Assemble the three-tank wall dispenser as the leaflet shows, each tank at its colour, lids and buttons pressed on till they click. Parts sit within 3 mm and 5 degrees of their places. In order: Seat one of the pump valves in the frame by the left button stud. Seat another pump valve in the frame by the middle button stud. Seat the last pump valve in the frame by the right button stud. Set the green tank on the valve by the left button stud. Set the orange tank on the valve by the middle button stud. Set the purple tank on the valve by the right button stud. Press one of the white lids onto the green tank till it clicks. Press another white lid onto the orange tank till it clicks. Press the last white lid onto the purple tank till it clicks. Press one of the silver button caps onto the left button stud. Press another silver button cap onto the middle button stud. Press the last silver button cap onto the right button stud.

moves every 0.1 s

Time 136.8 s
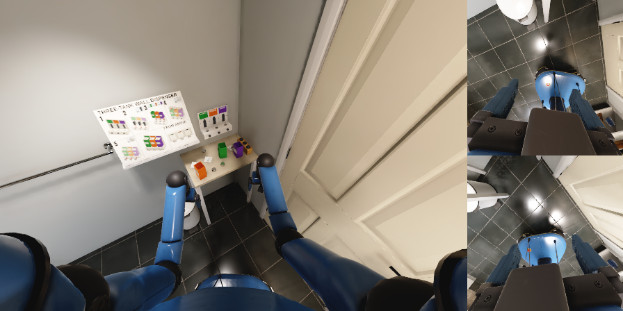C547 R536688364500600500600500497094e548645286 L444688340500600500600500497094e447654264

R500500500500500500460
R506500497501501499460 L496501496501500500500
R517500493502504499460 L490502489502500500500
R529500488504507498500 L482503481503500500500
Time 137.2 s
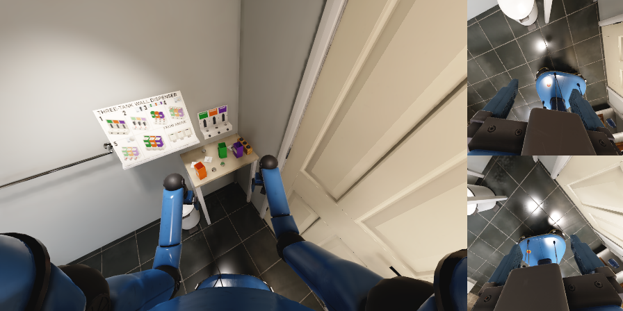C547 R541688362501600502600499493081e550646284 L441688337500600502600500497094e447654261

R539500483506509497460 L476505474505500500500
R544501481507510496461 L475506473505500500500
R545501481507510496500 L478505476504500500500
R545501481507510497500 L483504483503500500500
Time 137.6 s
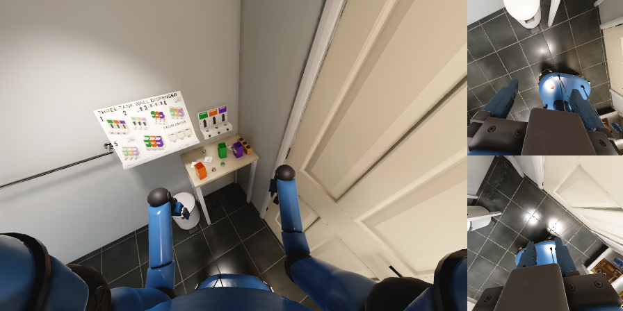C547 R560688354507599512597496478035e555651272 L431691327501600509600500497094e447655248

R545501482507510497500 L488503489502500500500
R545501483507510497500 L493502494
R545501482508510498500
R545501481508510498500
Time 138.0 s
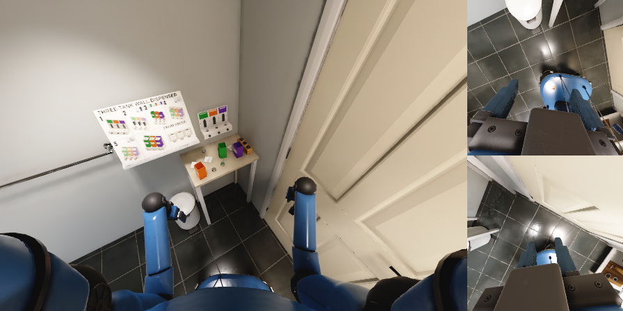C547 R580689345513597522593497462035e558654258 L428692324501599510600500497094e448655244

R545501481508510498500
R541501483507509498500
R535500486506508498500
R527500490505506499500
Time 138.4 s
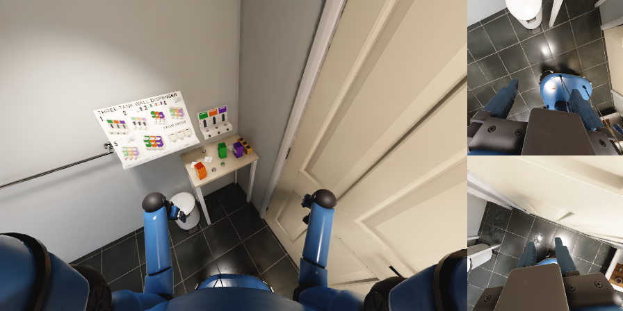C547 R597689339518594530587499450035e557655250 L428691324501599510600500497094e448655244

R518500493503504499500
R510500496502503499500
R504500498
hold
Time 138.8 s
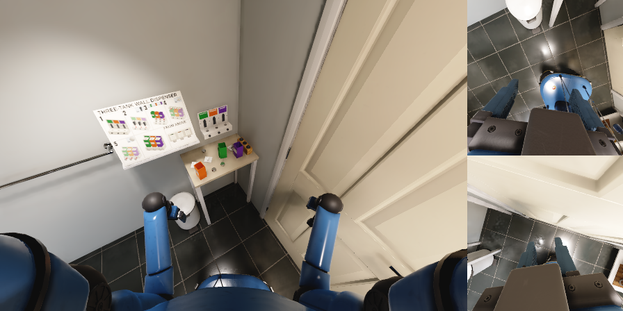C547 R601689337520593532585500447035e557655248 L428691324501599510600500497094e448655244

hold
hold
B501500501
B504500504
B509499508
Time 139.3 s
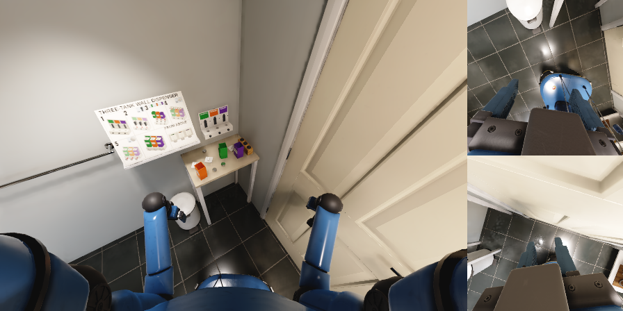C547 R601689337520593532585500447035e557655248 L428691324501599510600500497094e448655244

B513498511
B517498515
B521498519
B524498522
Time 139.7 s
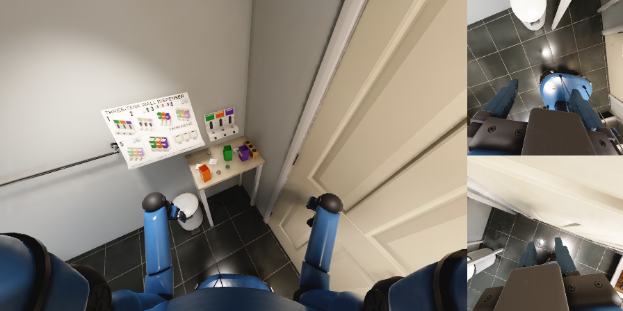C547 R601689337520593532585500447035e557655247 L428691324501599510600500497094e448655243

B527498525
B530498528
B533497530
B535497532
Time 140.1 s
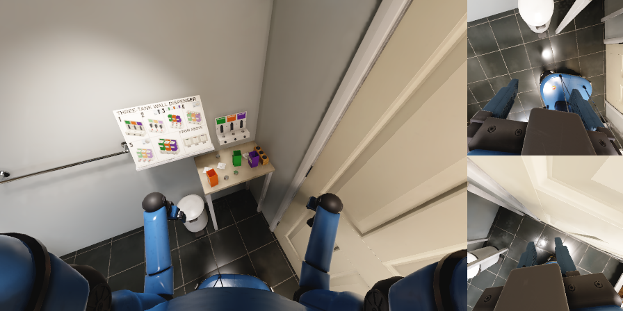C547 R601689337520593532585500447035e557655246 L429691324501599510600500497094e448655243

B537497533
B539497535
B540497536
B540497537
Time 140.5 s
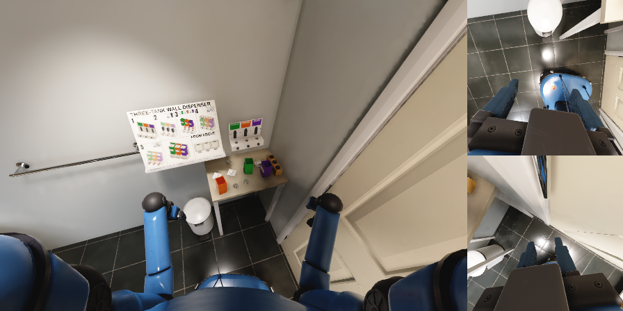C547 R601689337520593532585500447035e556655245 L428691324501599510600500497094e448655242

B540497537
B540497537
B540497536
B539497535
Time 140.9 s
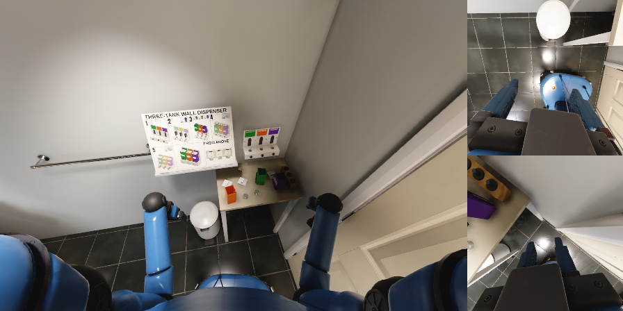C547 R601689337520593532585500447035e557655245 L428691324501599510600500497094e448655242

B537497534
B535497533
B533498530
B530498527
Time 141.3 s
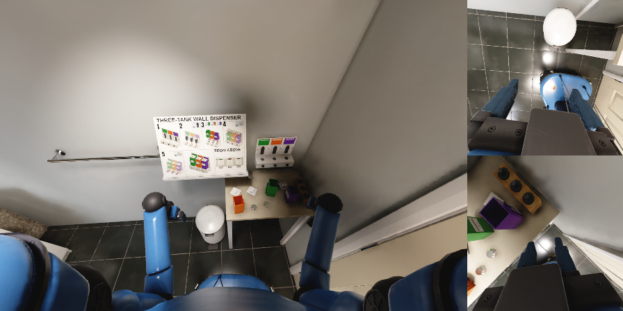C547 R601689337520593532585500447035e557655246 L428691324501599510600500497094e448655242

B527498525
B524498522
B520498519
B516498515
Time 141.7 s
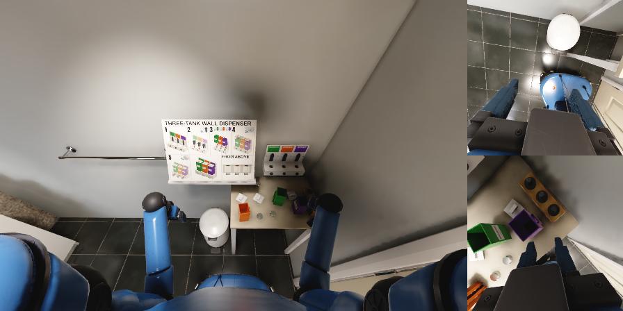C547 R601689337520593532585500447035e557655246 L428692324501600510600500497094e448655243

B513498512
B509499508
R500499499 B504500504
hold
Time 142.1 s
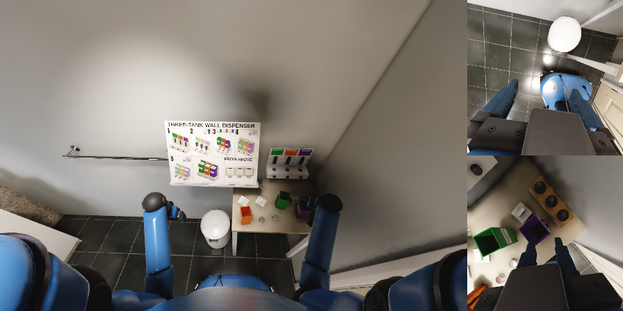C547 R601689337520593532585500447035e557655248 L428692324501600510600500497094e448655243

hold
hold
hold
hold
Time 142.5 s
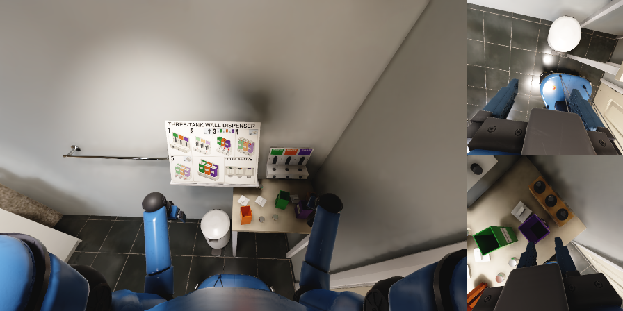C547 R601689337520593532585500447035e557655249 L428691324501599510600500497094e448655244

hold
R512503504500500499500
R524506507
R534513509501501498500
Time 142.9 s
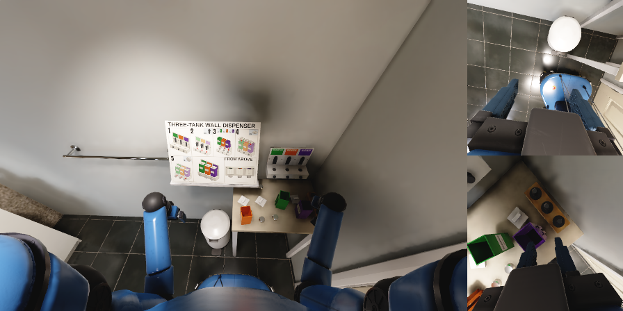C547 R609691339521592532585499447035e559655251 L429692324501599510600500497094e449655244

R538521511502502498500
R532525511501501499500
R522526509499499500500
R512522507498499501500
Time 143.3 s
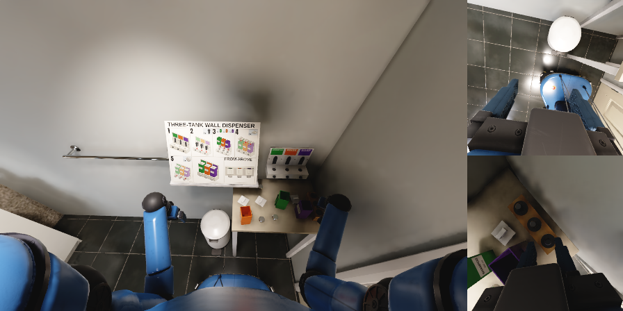C547 R621702343522592532585499447035e563654257 L428691324501599510600500497094e448655244

R505515504499499502500
R502507502500499502500
hold
hold
hold
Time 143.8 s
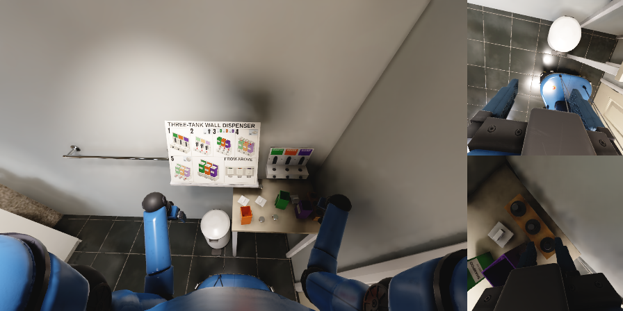C547 R622705345519593532585500448035e565653260 L428691324501599510600500497094e448655244

hold
R501508500
R502515500
R501517500
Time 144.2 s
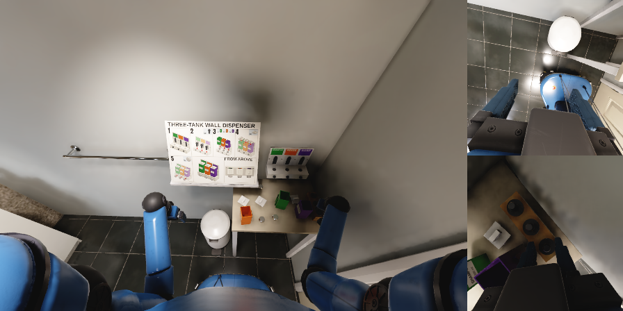C547 R622710344519593532585500448035e566653260 L428691324501599510600500497094e448655244

R500515499
R500509499
R500503500
hold
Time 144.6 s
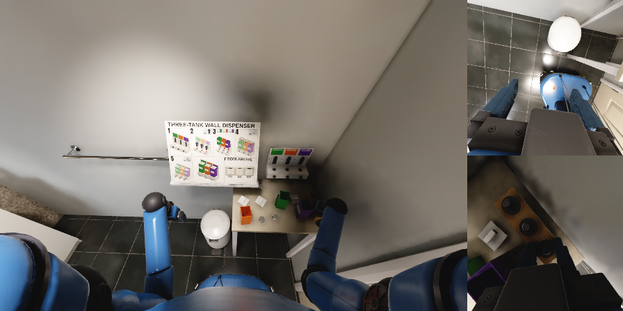C547 R622713344519593532585500448035e566653260 L428691324501599510600500497094e448655244

R500499500500500499465
hold
hold
hold
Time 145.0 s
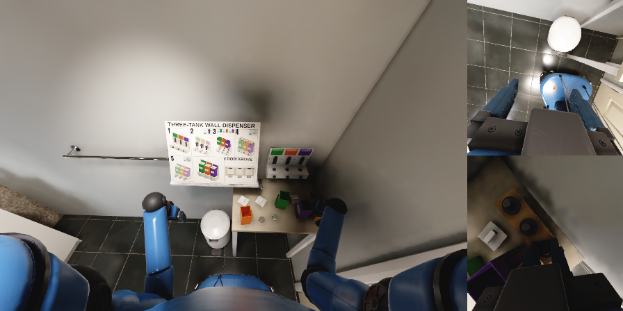C547 R622713344520593532585499448016e566653260 L428691324501599510600500497094e448655244

hold
hold
R500498500
R500488500
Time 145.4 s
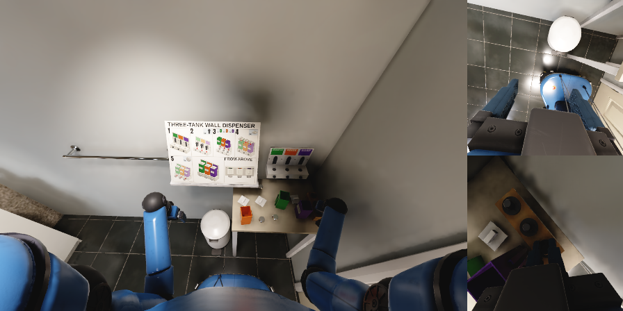C547 R622712344520593532585499448014e565653260 L428691324501599510600500497094e448655244

R500476500
R500467500
R499463501
R494466506500498499500
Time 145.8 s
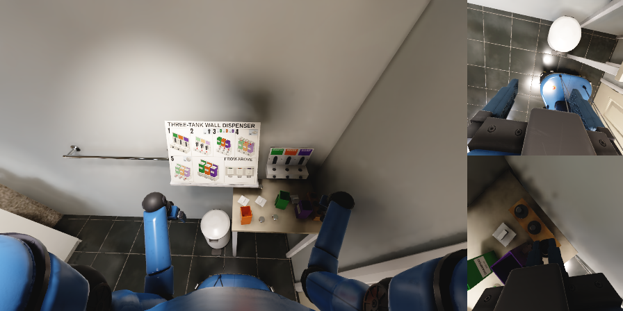C547 R622698345520593532585499448014e566653260 L428691324501599510600500497094e448655244

R488470513500496497500
R482469520500494495500
R476466525500493494500
R472467528500493494500
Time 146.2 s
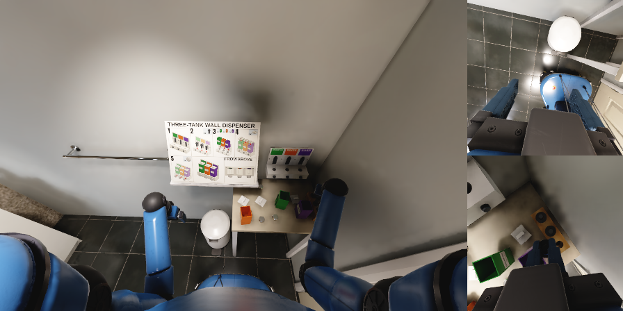C547 R613683354525591534589492456014e565652264 L428691324500599510600500497094e448655244

R470470529501493495500
R467474529500492498500
R465476530500490500500
R462481531500489502500
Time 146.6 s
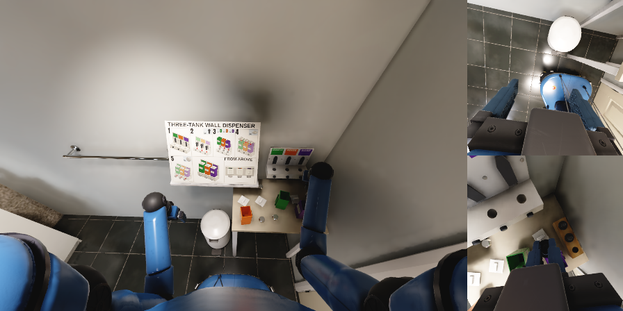C547 R598672368522590537594490468014e564650273 L428691324501599510600500497094e448655244

R460486531499488504500
R459489531499488506500
R458490532499488506500
R459490532499489505500
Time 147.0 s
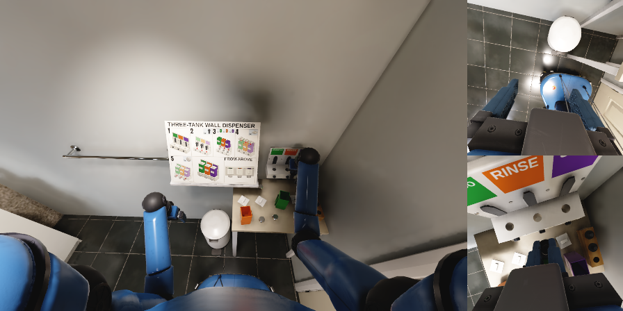C547 R579667382509592538599496486014e562645285 L428691324501599510600500497094e448655244

R460491532500490504500
R465494529500492503500
R470496525499495501500
R479497519499497501500
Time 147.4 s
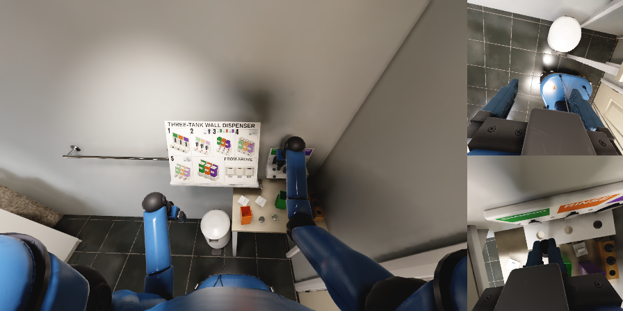C547 R564665394502593538600499496014e559639296 L428691324501599510600500497094e448655244

R487498512
R493499505
hold
hold
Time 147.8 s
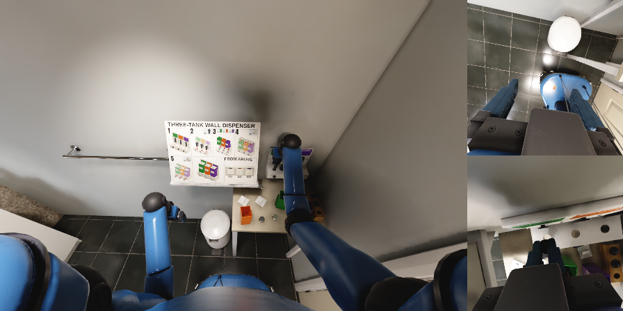C547 R562665396501593537600500497014e558637299 L428691324501599510600500497094e448655244

hold
hold
hold
R500508504
R500516508
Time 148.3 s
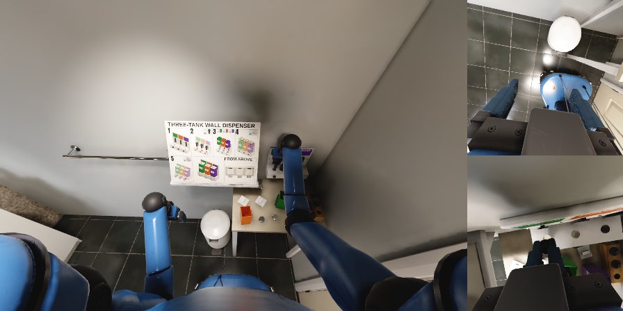C547 R562666397501593537600500497014e558637299 L428691324501599510600500497094e448655244

R501520506
R501521503
R500525500
R500526499
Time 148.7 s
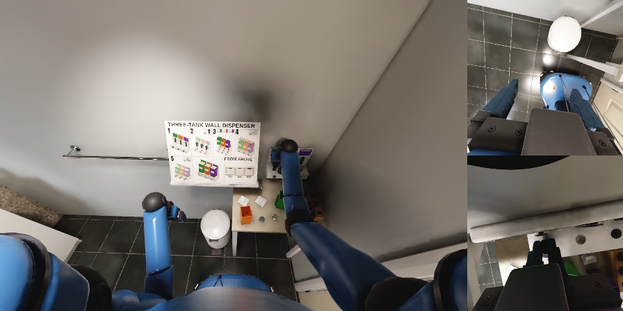C547 R562676399501593537600500497014e558637298 L428691324501599510600500497094e448655244

R500523499
R500517500
R500509500
hold
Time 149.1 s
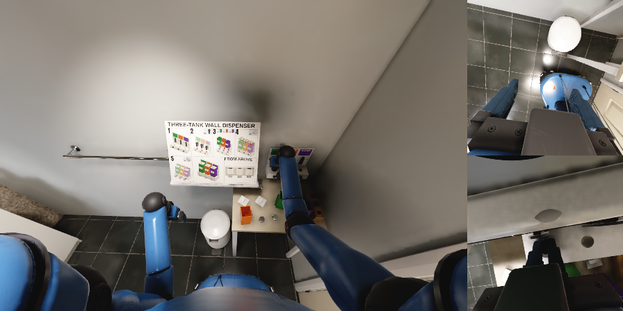C547 R562684399501593538600500497014e558638297 L428691324501599510600500497094e448655244

hold
R500500500500500500516
hold
hold
hold
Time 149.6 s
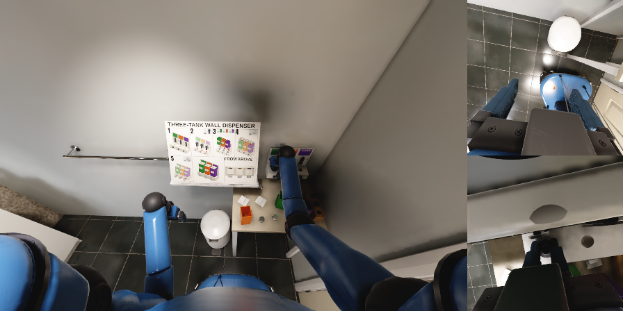C547 R562684399501593537600500497028e558638297 L428691324501599510600500497094e448655244

hold
hold
R500494500
R500485499
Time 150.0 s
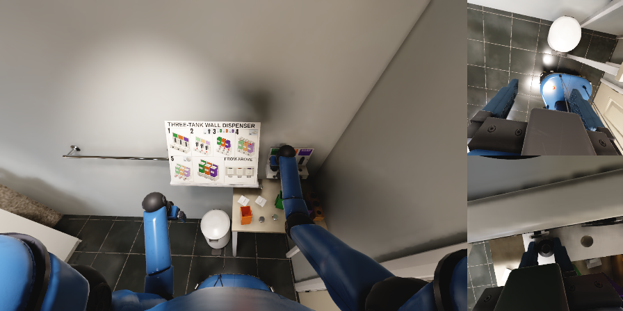C547 R562682399501593538600500497030e558638297 L428691324501599510600500497094e448655244

R502481498500502500505
R505486495499506501500
R513492489498511502500
R522496481498515503500
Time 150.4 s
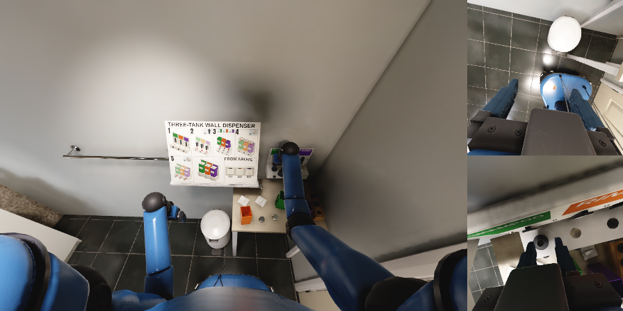C547 R566677395504593536599502485035e558638297 L429692324501599510600500497094e449655244

R530500476499517504500
R536506473499517503500
R540511471500516501500
R541514472500513499500
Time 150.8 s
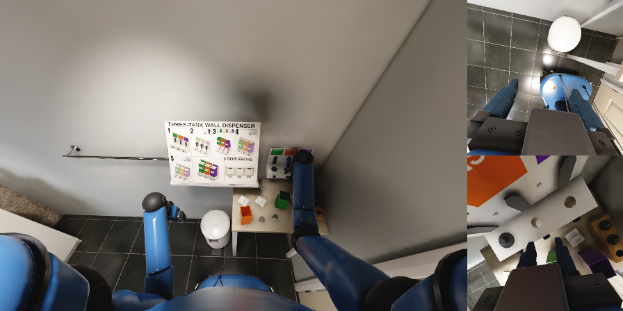C547 R582680383509594534592505461035e562644288 L428691324501599510600500497094e448655244

R541518474500511497500
R540521476501509496500
R539523476501506496500
R539524476501504496500
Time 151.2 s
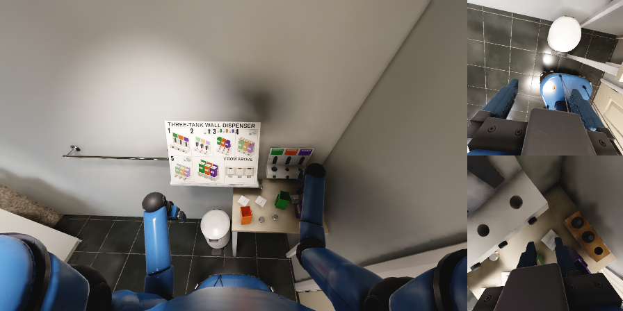C547 R601690372518593533587501450035e566648279 L428691324501599510600500497094e448655244

R538525476501503497500
R537526475500502498500
R535524477
R530520479499501500500
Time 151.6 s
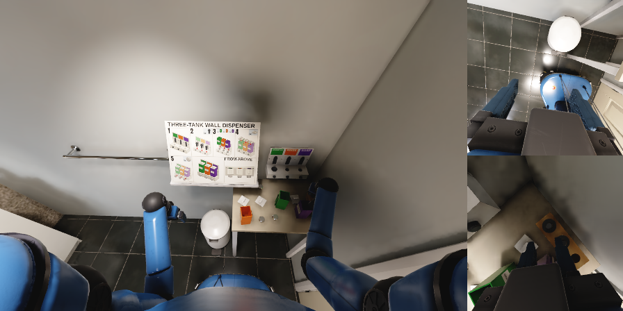C547 R616701362521592533585499448035e568650272 L428691324501599510600500497094e448655244

R524515484499501501500
R516511489
R509506494
hold
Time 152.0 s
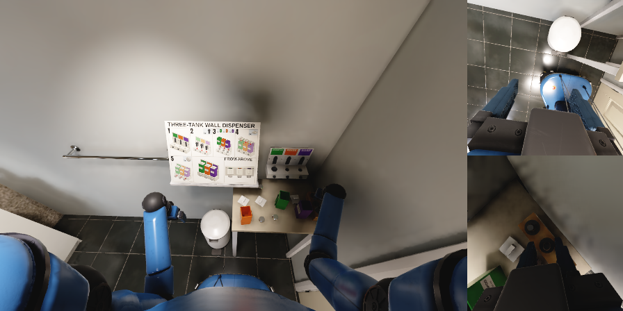C547 R623705357520593532585500447035e570650270 L428691324501599510600500497094e448655244

R500500500
hold
hold
R500507500
R500515500
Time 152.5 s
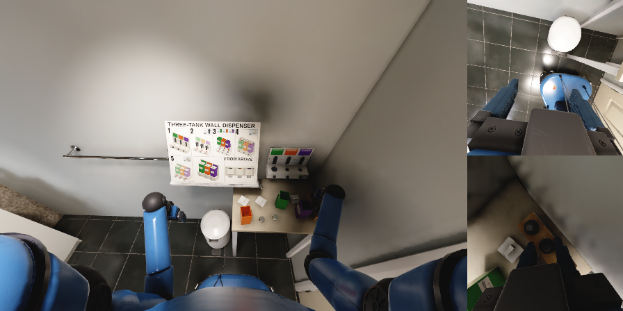C547 R623707357520593532585500447035e570650270 L428691324501599510600500497094e448655244

R499518499
R500516500
R500509500
hold
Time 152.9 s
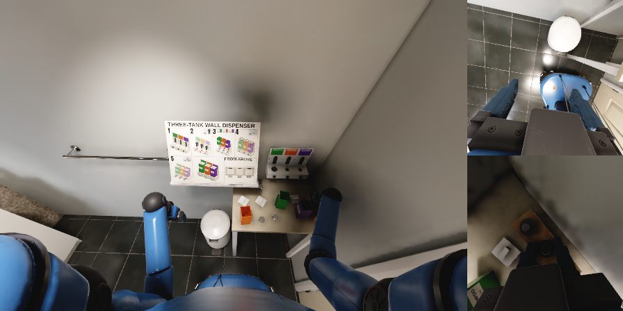C547 R623713357520593532585500447035e570650270 L428691324501599510600500497094e448655244

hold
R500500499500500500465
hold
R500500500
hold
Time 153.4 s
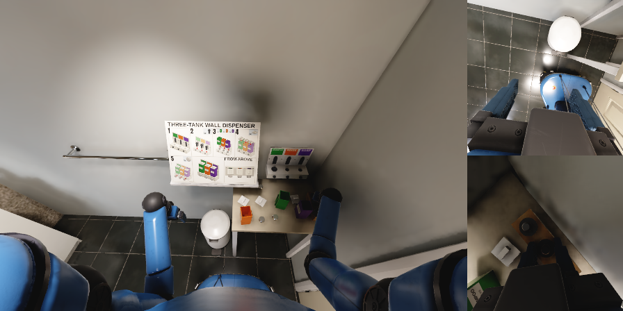C547 R623713357520593532585500447025e570650270 L428691324501599510600500497094e448655244

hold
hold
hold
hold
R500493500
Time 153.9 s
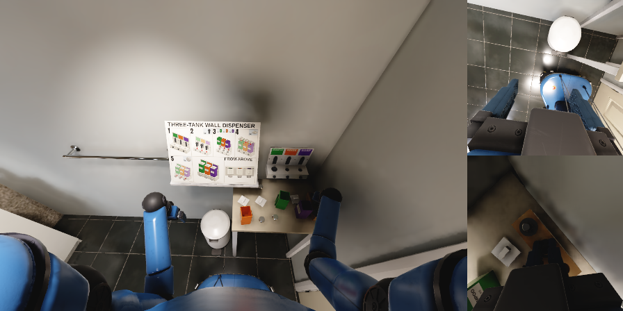C547 R623713357520593532585500447014e570650270 L428691324501599510600500497094e448655244

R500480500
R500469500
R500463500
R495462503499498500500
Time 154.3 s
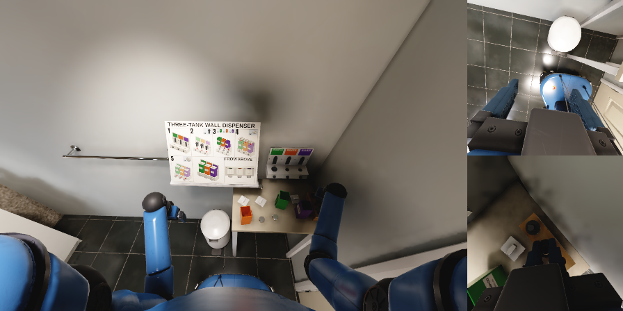C547 R623701357520593532585500447016e570650270 L428691324501599510600500497094e448655244

R488464509497494501500
R482464516496492501500
R478462521496490500500
R474462525497489499500
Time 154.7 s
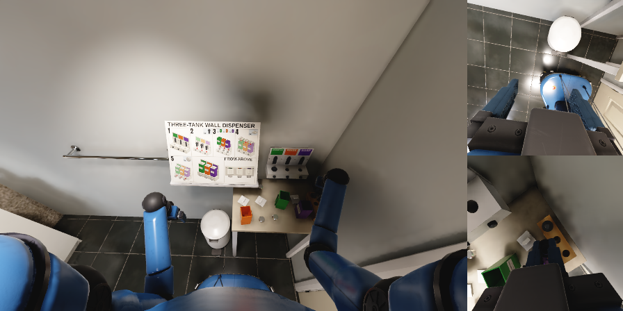C547 R615684364516594530591498458014e571648277 L428691324501599510600500497094e448655244

R472464527499489499500
R469467530501489499500
R467472533503487500500
R465478536504485501500
